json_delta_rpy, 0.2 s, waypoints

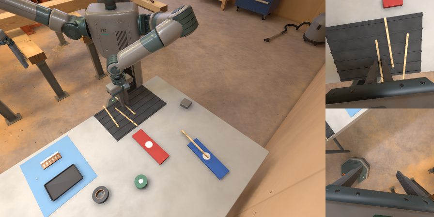R 420 -459 1087, 0 0 -100, 0 -100 0, 128. L 513 51 873, 0 0 -100, 65 -76 0, 15. Base. Camera 1165 210 1608, -63 5 -77, 8 100 0

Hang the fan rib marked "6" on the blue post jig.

{"right": {"position": {"x": -0.2, "y": 0.1, "z": 0.0}, "rotation": {"roll": -0.1, "pitch": 0.0, "yaw": 0.0}}, "left": {"position": {"x": -0.9, "y": 0.0, "z": -9.3}, "rotation": {"roll": -0.1, "pitch": -0.1, "yaw": -0.2}}, "base": {"forward": 0.2, "left": -0.2, "turn_left": -0.1}}
